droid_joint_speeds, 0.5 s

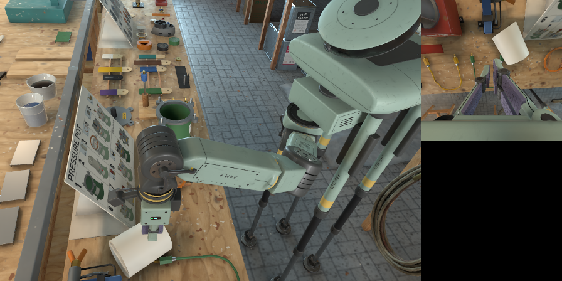R joints -48 115 78 52 74 111 9, 805 183 269, 6 -5 -100, -33 -94 2, 5. Torso joints 595. Base. Camera 914 535 879, -40 -62 -67, -88 46 10

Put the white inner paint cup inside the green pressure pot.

[0.42, -0.24, 0.31, -0.19, -0.05, 0.12, -1.03, 0.45, 0.000, 0.000, 0.000, 0.000]
